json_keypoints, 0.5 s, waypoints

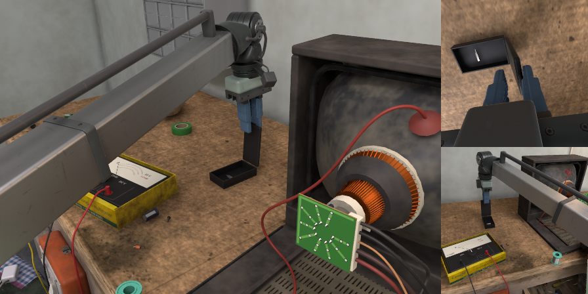R 497 -1082 123, 0 -8 -100, 1 -100 8, 22. Camera -160 -525 479, 73 -52 -43, -59 -80 -4
{"arm": {"points": [496.6, -1072.8, 243.0, 496.8, -1061.3, 121.7, 497.2, -1103.3, 125.0]}}

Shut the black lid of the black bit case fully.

{"arm": {"points": [497.4, -1072.4, 242.4, 497.1, -1070.2, 122.0, 497.3, -1090.3, 123.3]}}
